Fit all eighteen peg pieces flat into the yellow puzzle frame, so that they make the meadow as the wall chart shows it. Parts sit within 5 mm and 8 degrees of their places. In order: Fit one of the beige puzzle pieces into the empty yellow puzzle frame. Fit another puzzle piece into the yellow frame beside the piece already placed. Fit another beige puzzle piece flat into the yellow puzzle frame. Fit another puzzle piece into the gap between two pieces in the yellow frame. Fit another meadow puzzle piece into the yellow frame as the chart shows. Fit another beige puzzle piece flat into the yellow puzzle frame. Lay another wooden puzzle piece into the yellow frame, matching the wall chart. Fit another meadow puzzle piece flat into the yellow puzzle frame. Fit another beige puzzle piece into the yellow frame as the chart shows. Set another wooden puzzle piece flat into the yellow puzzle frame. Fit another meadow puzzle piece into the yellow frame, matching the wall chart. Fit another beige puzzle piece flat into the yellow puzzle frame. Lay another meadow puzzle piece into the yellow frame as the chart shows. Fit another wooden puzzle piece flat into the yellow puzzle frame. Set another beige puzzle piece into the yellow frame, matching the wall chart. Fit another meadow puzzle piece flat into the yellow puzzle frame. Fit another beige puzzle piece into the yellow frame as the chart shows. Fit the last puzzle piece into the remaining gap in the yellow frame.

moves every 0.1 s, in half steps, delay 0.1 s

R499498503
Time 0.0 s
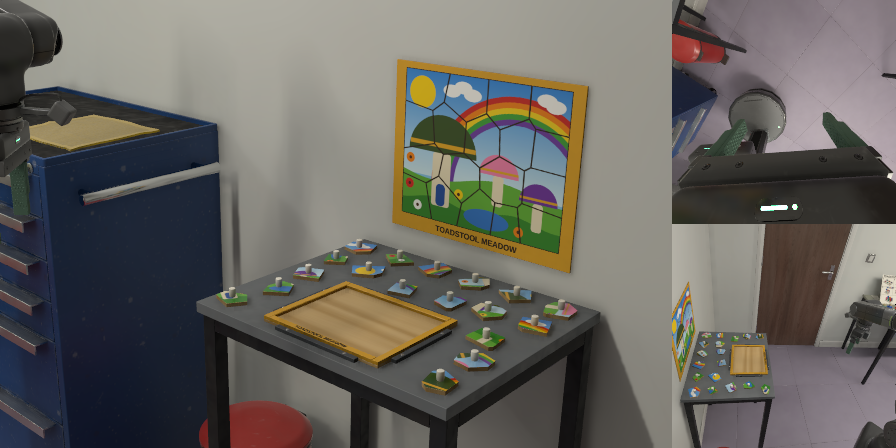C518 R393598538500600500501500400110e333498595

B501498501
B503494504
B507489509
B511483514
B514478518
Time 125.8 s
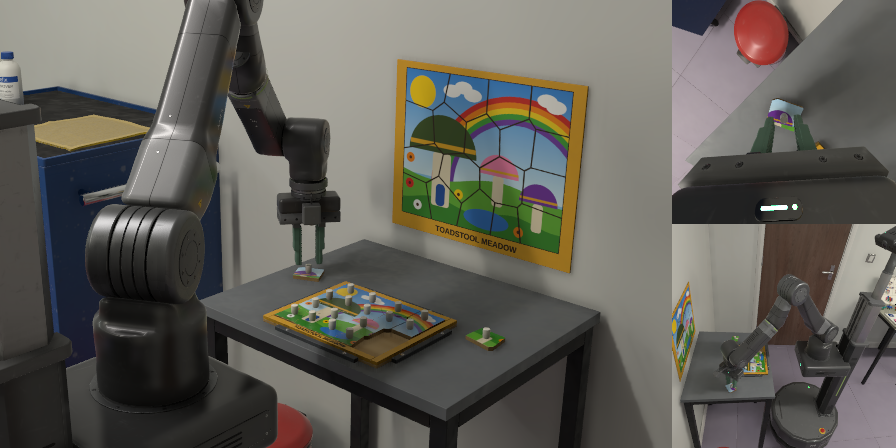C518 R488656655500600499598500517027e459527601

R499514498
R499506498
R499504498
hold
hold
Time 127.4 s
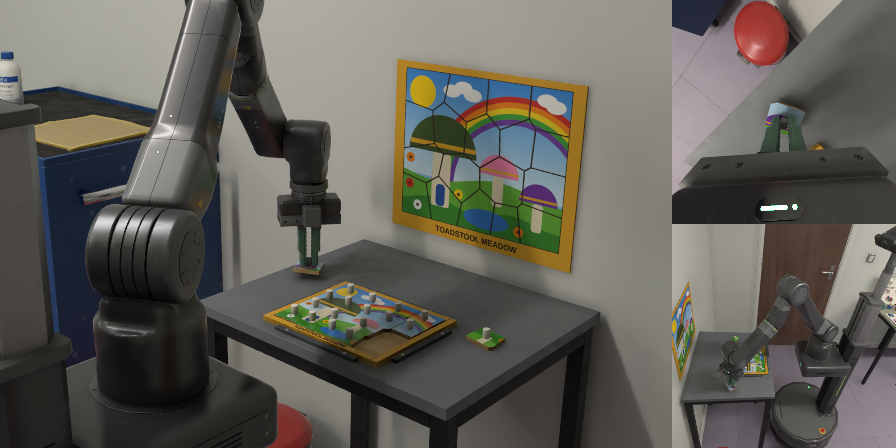C518 R489654654500600500599500517010e459527601

R529464434500512500500
R539484414500518500500
R545492401500520500500
R547492396500520500500
R547494396500522500500
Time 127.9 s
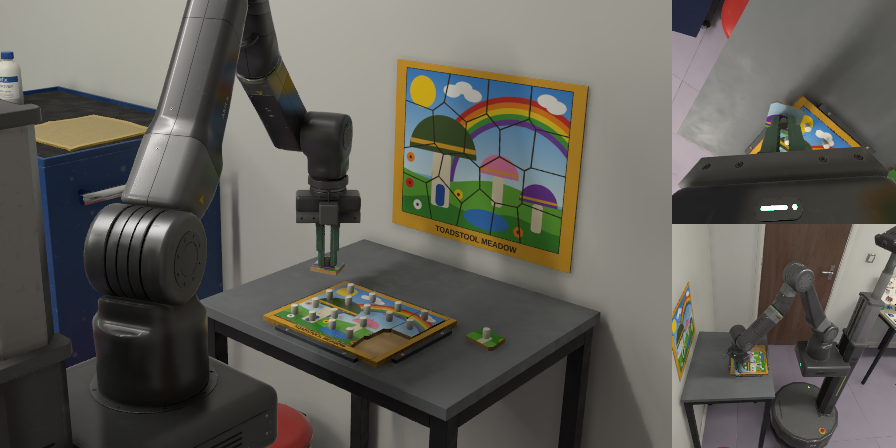C518 R498648633500600500600500502010e463517589

R545496396500522500500
R546498398497520499500
R546502398497520499500
R545504396499522498500
R545504396500522500500
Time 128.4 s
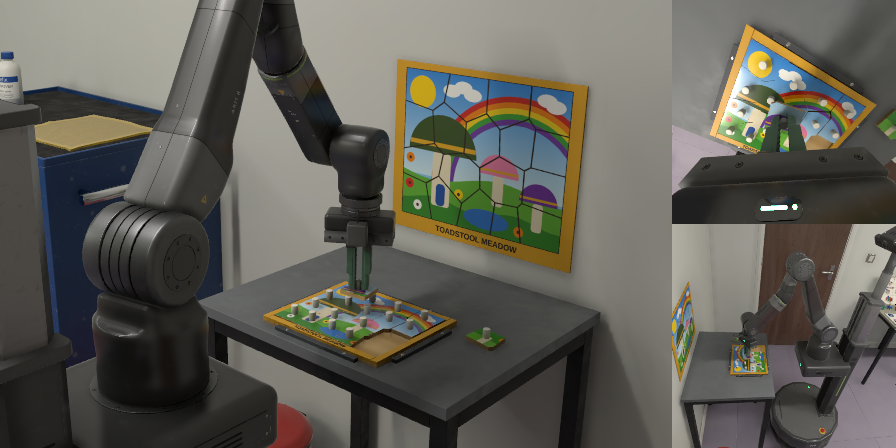C518 R511648606500600500598500482010e471511576

R542504406500520500500
R536506419497516499500
R526508442497512499500
R515512465
R505524483500502500500
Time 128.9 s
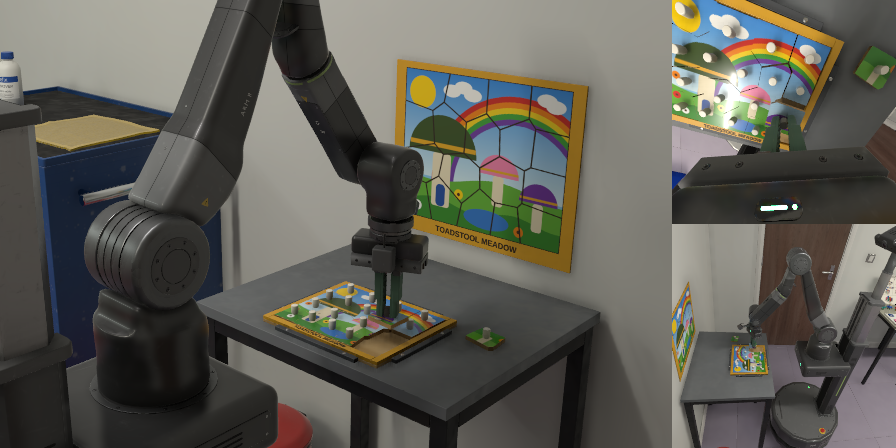C518 R522650584500600500594500467010e481510566

R501532496
R498522501
hold
R497498499
hold
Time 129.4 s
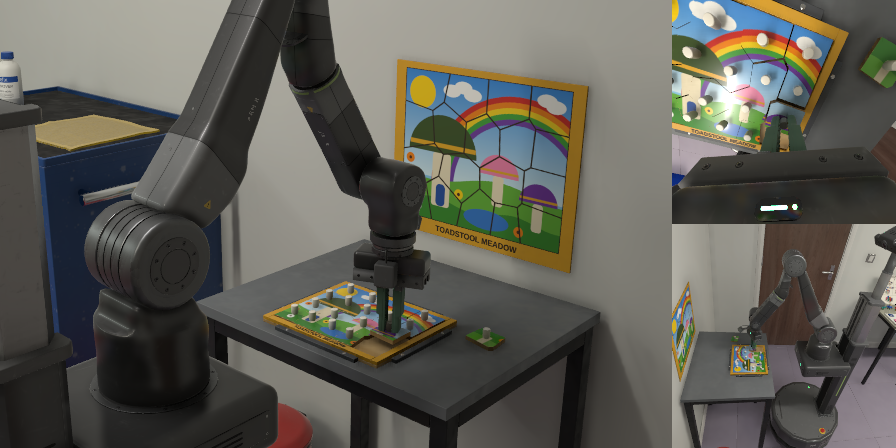C518 R522655584500600500594500467010e484513569

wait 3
R498500501
hold
R497498499
R497498499
hold
hold
R497502497499502498500
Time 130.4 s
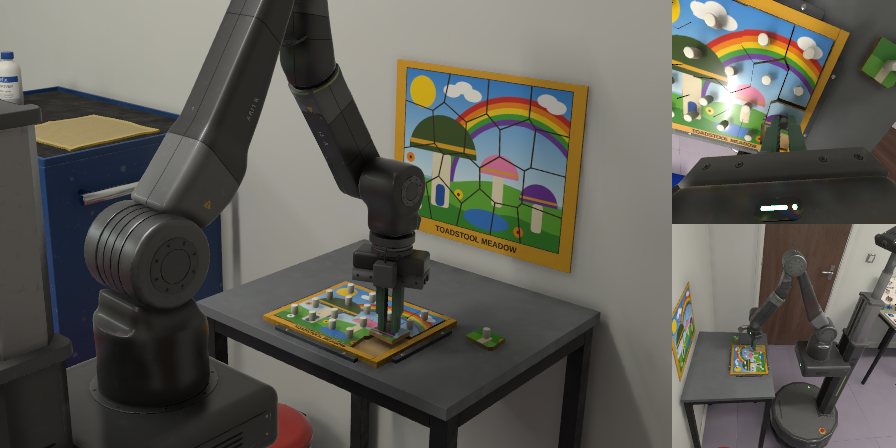C518 R521655584500600500594500467010e484513569

R497504497
R499508498
R502510499
R504508501
R504504501
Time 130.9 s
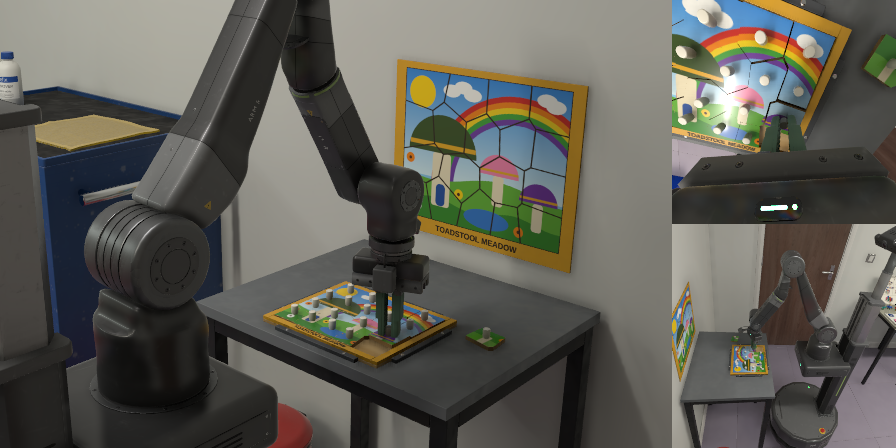C518 R522657584500600500594500466010e485514570

hold
R500500500500500500517
hold
hold
hold
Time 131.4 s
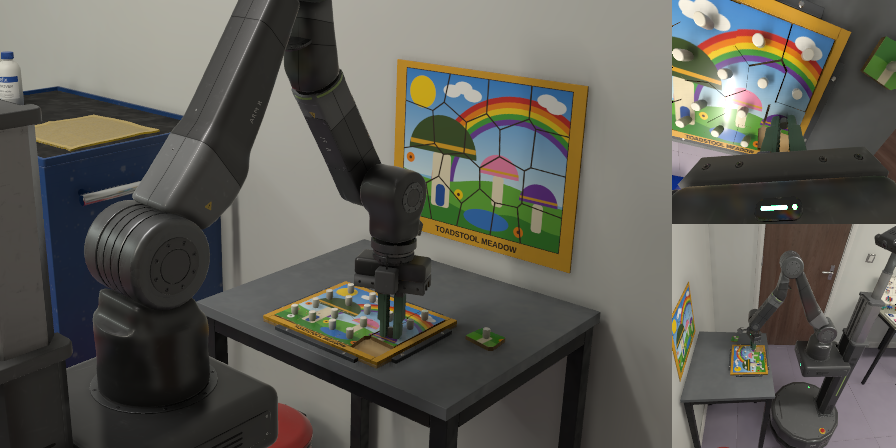C518 R522658584500600500594500466014e486515571

hold
hold
R497488499
R497472499
R508464499502494499500
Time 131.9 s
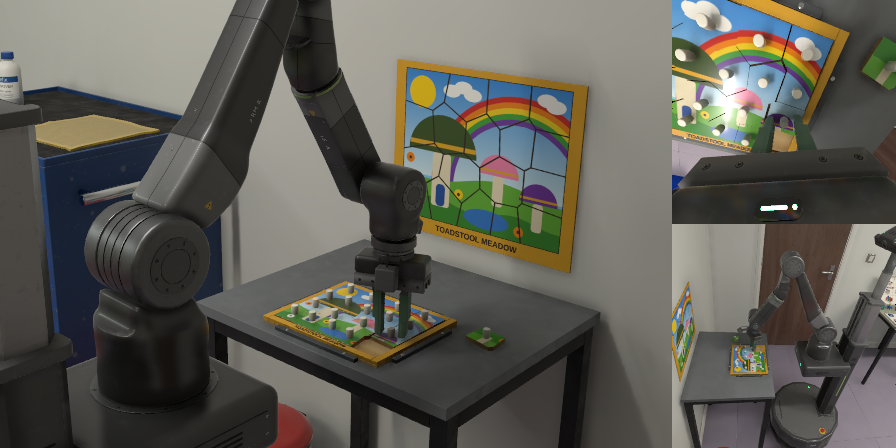C518 R522655584500600500594500466027e484513569

R525472499500484500500
R549482501500466500500
R574490505500448500500
R594494506500436500500
R600496506500430500500
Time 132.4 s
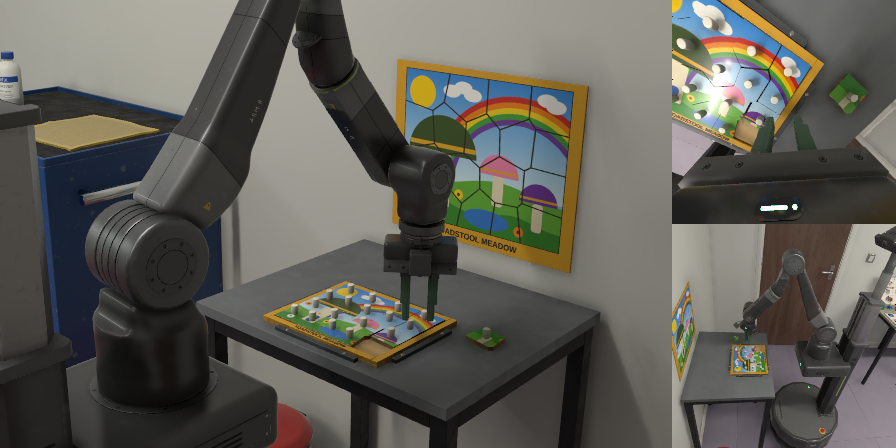C518 R535650585500600500600500496027e487513566

R596500506500432500500
R587502505499438498500
R569508503499450498500
R545518501500468500500
R524518502502484499500
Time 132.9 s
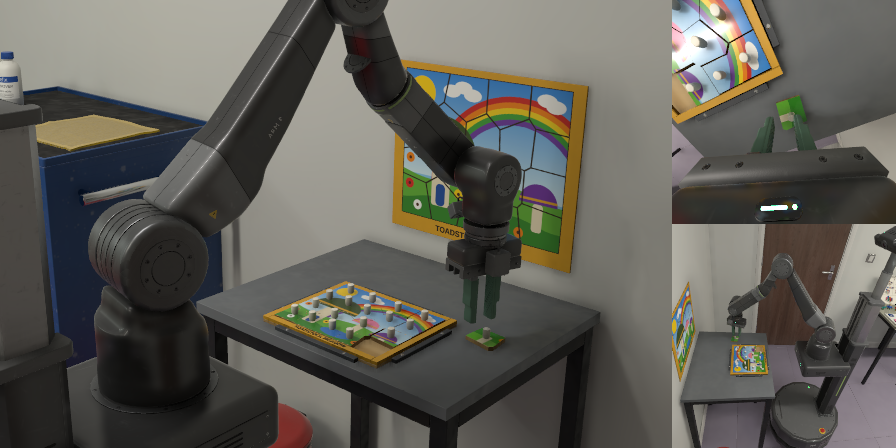C518 R559652587500600500587501550027e501522567

R507508502501494497500
hold
hold
R497500499500500500500
hold
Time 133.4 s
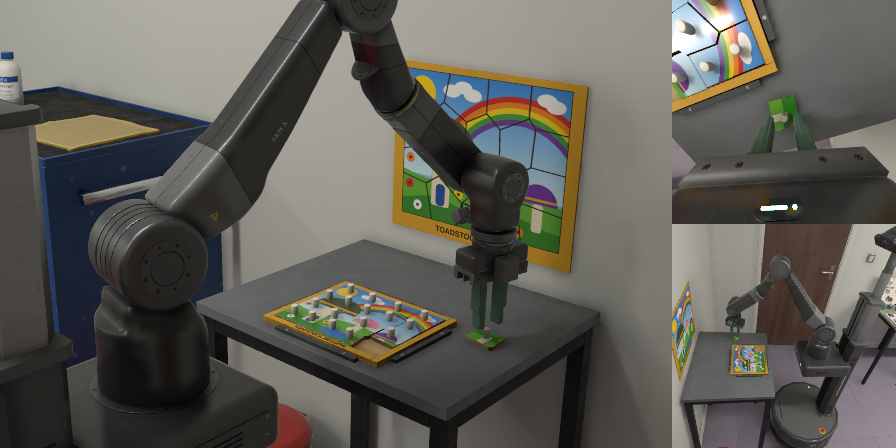C518 R561654587500600500584500554027e503525568

hold
R497510499
R497522497
R497522499
R499514498
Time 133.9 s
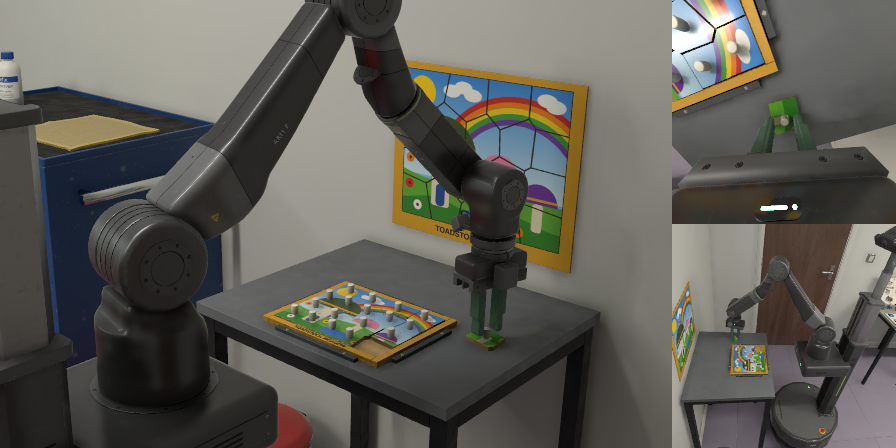C518 R560657586500600500584500554027e505526568

R497508499
R497504499500500500473
hold
hold
hold
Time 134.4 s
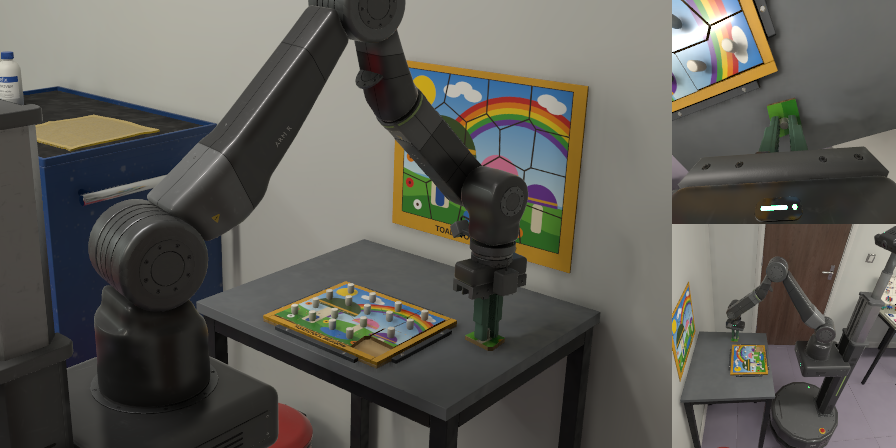C518 R560659586500600500584500554011e506528569

R498496501
R498482501
R497468499500502500500
R490456497500514500500
R482450496500530500500
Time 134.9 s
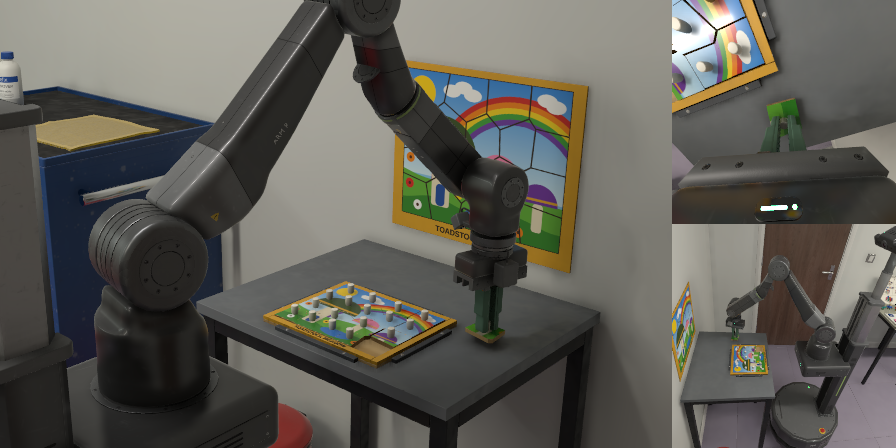C518 R560655586500600500585500552010e504526568

R470464494500552500500
R461484493500572500500
R457494492500580500500
R454494491500584500500
R454492489500586500500
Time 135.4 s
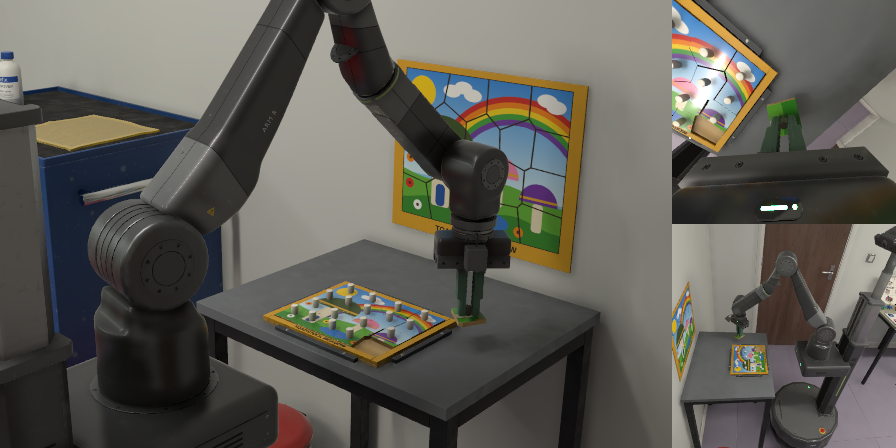C518 R551648585500600500600500495010e496518565

R454492489500586500500
R452494490501584502500
R452496492501584502500
R454496491500586500500
R454498491500586500500
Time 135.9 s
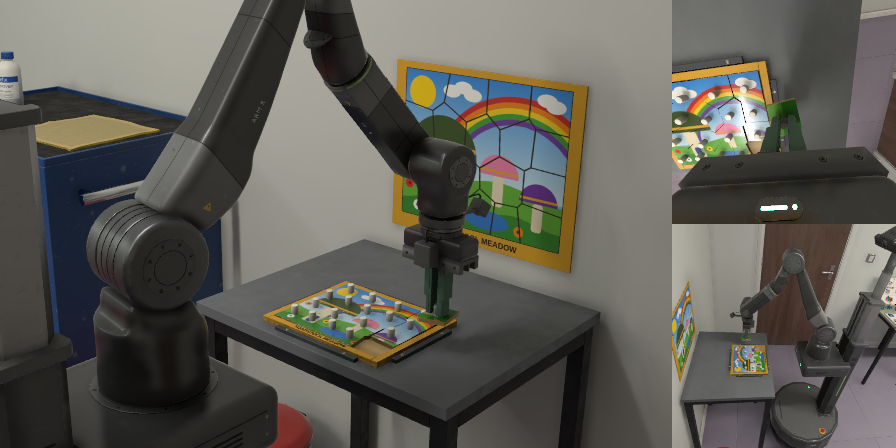C518 R539647582500600500565500424010e489513563

R454500489501586502500
R454502489501586502500
R454502489500586500500
R454504491500586500500
R454506491500586500500
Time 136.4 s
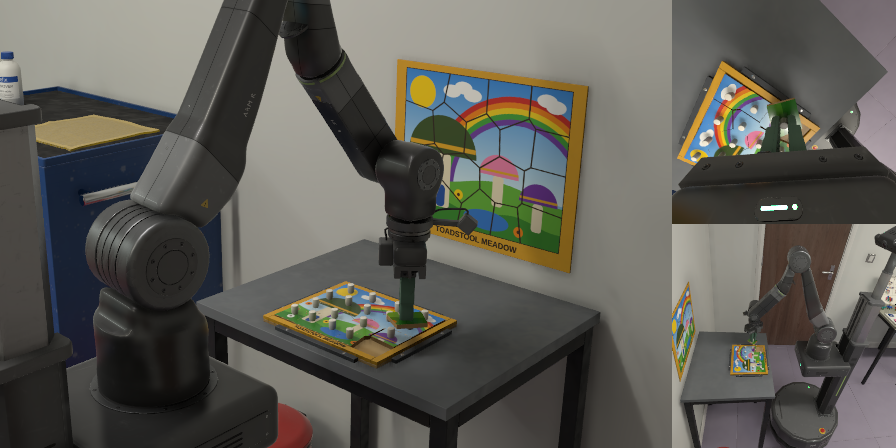C518 R526648579500600500489500401010e483509562

R454506491500584500500
R458504490500578500500
R463504492500568500500
R473506495500550500500
R483510495500530500500
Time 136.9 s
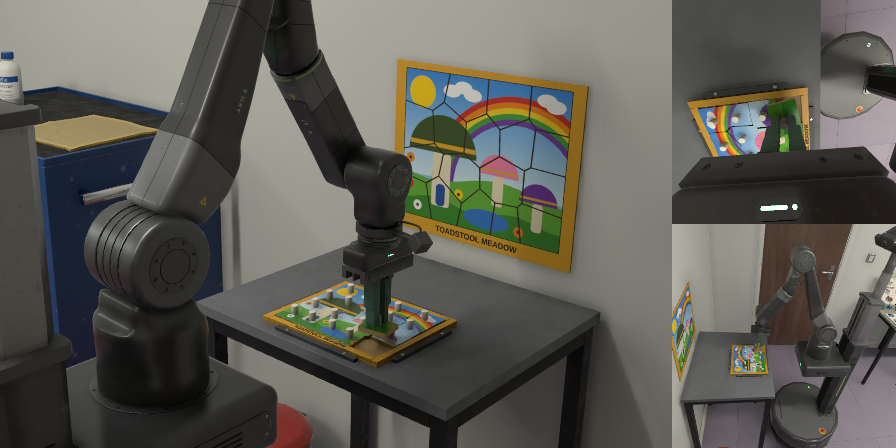C518 R516649577500600500427500432010e478507562

R492522496500514500500
R497532499
R500524500
hold
hold
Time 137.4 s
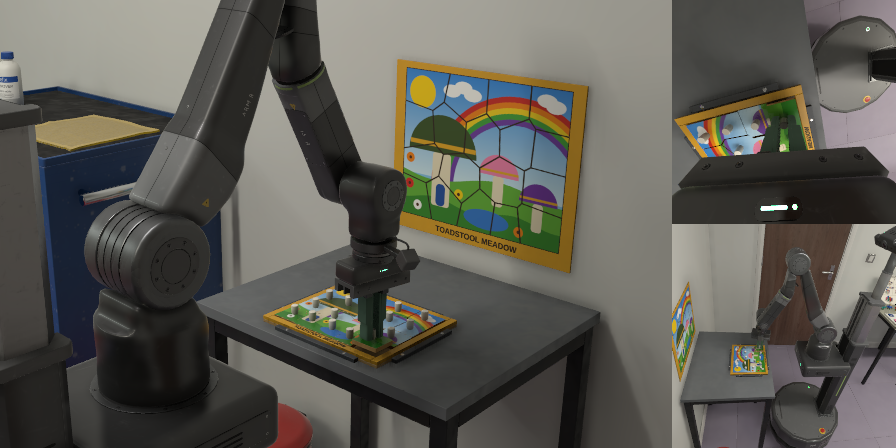C518 R514655577500600500420500439010e481510566

hold
R498500501
R498504501
R498508501
R498510501
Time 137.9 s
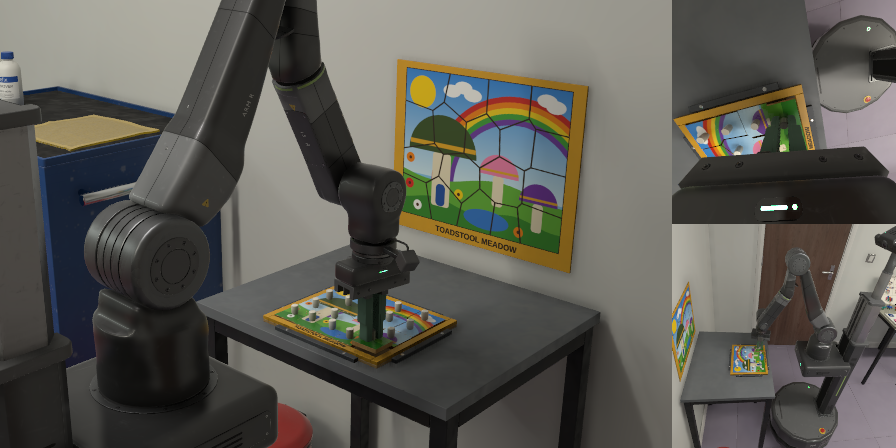C518 R514656577500600500421500439010e481511567

R497508499
R499504498
R499502498
R499502498500500500517
hold
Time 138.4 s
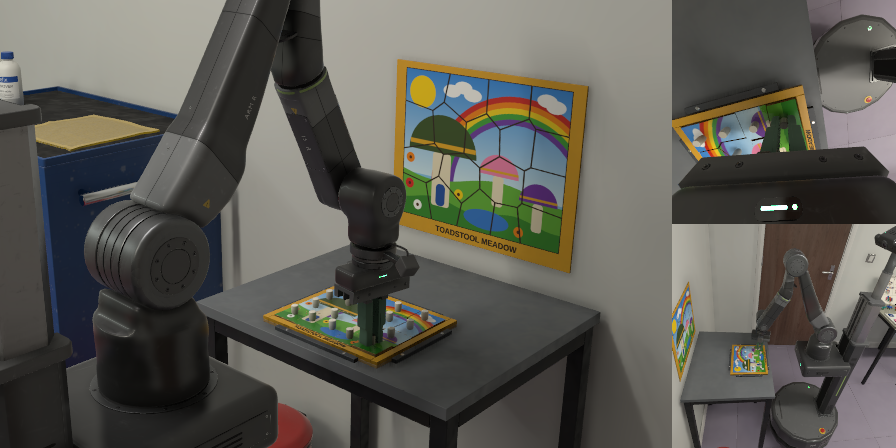C518 R514658577500600500421500439010e483512568

hold
hold
hold
hold
R498496501
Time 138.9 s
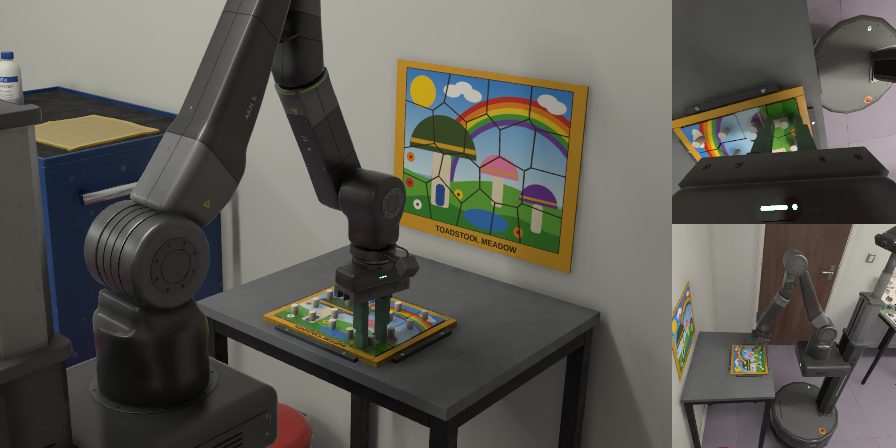C518 R514658577500600500421500439027e483512568

R498480501
R498462501
R496448508500494500500
R492442518500486500540
R487448535500478500540
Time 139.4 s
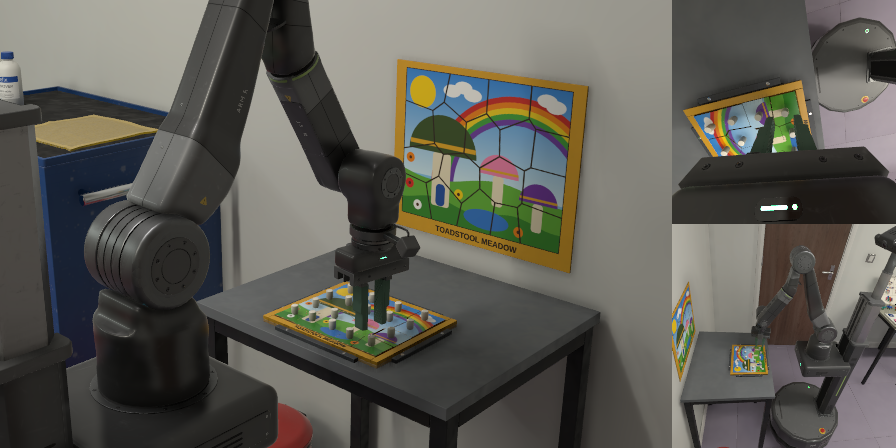C518 R514649579500600500423500437027e478508564

R485454546500470500540
R483446553500466500540
R483432557500464500540
R482424556501464502540
R481426554501466502539
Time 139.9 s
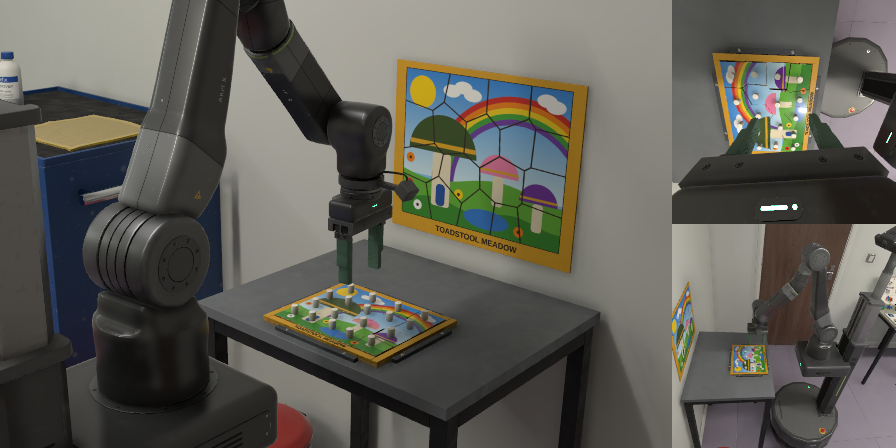C518 R509633592501600500445500417082e465502558

R482432551500468500500
R485440546500470500500
R490456531501480502500
R494474517501488502500
R498488507
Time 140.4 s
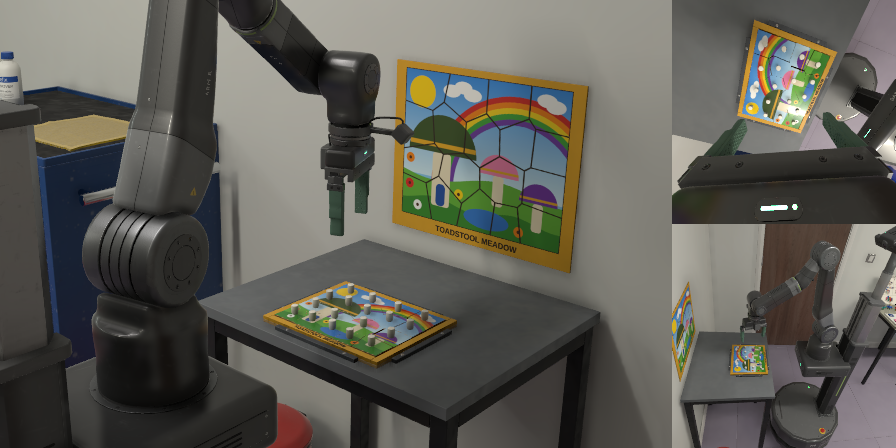C518 R506617604500600500467500405110e457499553

hold
R499500498
hold
hold
hold
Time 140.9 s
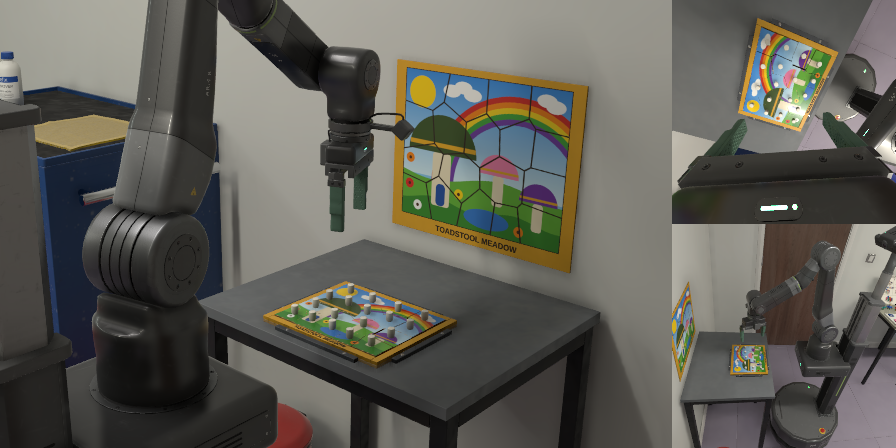C518 R505616604500600500469500405110e457499553

hold
hold
hold
hold
hold
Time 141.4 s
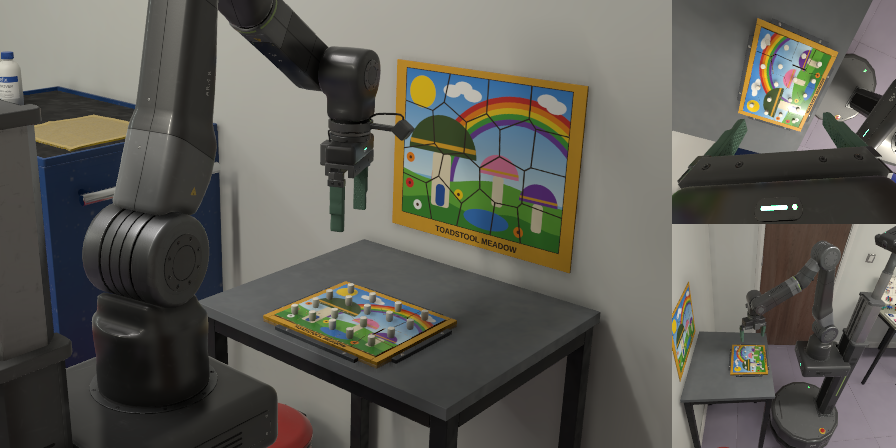C518 R506616604500600500469500405110e457499553

done
